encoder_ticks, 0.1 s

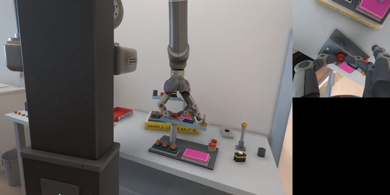R joints 40 38 -5 139 43 4 -22, 297 -244 135, 1 -3 -100, 38 -92 3, 22, tips 0 -25 157, 30 99 175, 0 20 160, -30 99 175. Torso joints 913. Base. Camera -499 -290 385, 95 22 -21, 23 -97 4
2504,2477,1988,3625,2541,2094,1800,22,0,-25,157,30,99,175,0,20,160,-30,99,175,913,0,0,2048

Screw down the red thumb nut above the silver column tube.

2530,2476,2012,3627,2445,2083,1706,27,0,-29,157,30,100,175,0,21,159,-30,99,175,913,0,0,2048
